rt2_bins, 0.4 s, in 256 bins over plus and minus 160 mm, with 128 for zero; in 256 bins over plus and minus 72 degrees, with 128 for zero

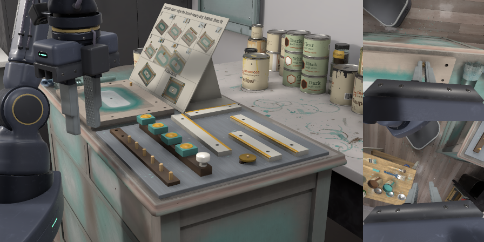R 352 -184 237, 0 0 -100, 50 86 0, 26. L 19 604 39, 0 0 -100, -58 81 0, 6. Base. Camera 587 -814 480, -14 93 -35, 99 14 -1

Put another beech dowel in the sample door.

0 128 128 128 128 128 128 194 128 128 128 128 128 128 208 128 128 128
